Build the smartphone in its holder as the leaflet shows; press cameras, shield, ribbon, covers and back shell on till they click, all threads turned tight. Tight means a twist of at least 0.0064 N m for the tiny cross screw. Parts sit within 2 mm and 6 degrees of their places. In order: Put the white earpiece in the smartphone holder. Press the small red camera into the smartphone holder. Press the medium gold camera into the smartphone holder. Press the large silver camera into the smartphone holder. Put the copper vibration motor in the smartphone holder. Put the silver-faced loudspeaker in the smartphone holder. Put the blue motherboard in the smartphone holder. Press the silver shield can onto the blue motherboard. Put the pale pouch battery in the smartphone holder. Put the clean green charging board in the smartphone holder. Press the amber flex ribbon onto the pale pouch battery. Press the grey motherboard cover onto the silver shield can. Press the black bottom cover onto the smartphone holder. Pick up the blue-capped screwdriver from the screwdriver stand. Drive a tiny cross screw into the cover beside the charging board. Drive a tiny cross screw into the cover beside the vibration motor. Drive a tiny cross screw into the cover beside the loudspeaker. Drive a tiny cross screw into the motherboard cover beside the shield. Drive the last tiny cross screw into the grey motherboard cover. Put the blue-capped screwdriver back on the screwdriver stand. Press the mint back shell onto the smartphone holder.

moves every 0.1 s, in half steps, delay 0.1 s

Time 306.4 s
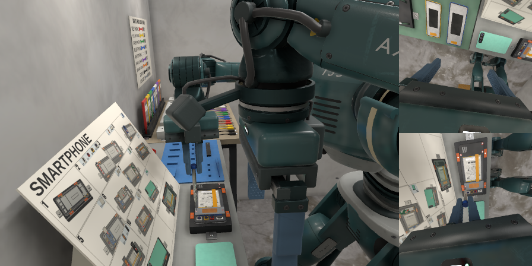C520 R494571386501600499600499501013e501525461 L517549314501600500499500600110e566514260

R501508503501616498500
R499508502501616498500
R500508500501618498500
R500508500501618498500
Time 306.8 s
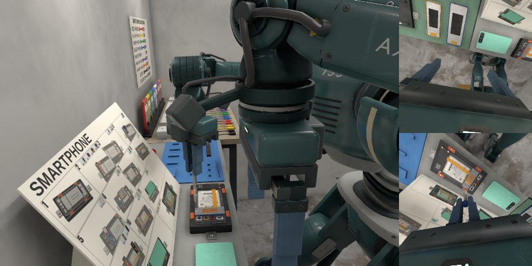C520 R494571386501600499564499423013e501525461 L517549314501600500499500600110e566514260

R502508501501618498500
R502508501501616498500
R502508501501616498500
R500508500501616498500
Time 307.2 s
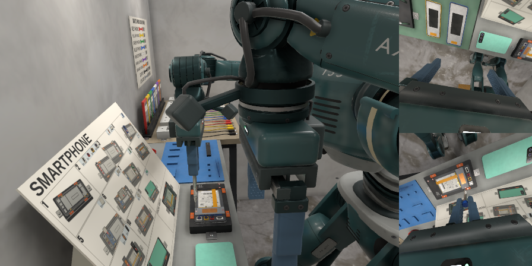C520 R494571386501600499480499402013e501524461 L517549314501600500499500600110e566514260

R500508500501616498500
R499508502501616498500
R499506502501610498500
R500502500501568498500
